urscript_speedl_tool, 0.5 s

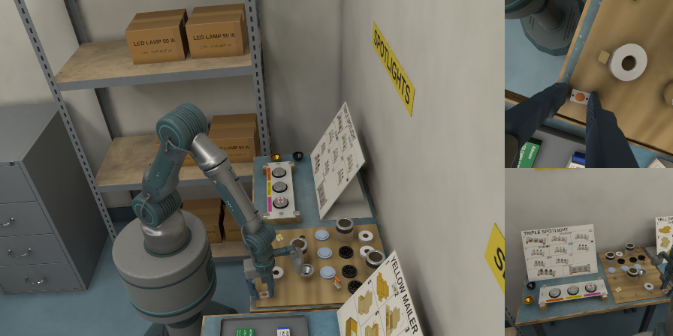R -66 1171 905, 3 100 1, 99 -3 12, 35. Base. Camera 1183, -6 60 80, 99 10 0

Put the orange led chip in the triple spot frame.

speedl(in_tool([0.001, -0.016, 0.002, 0.00, 0.00, 0.00]), a=5)
rq_move(155)
set_base([0.000, 0.000, 0.000])
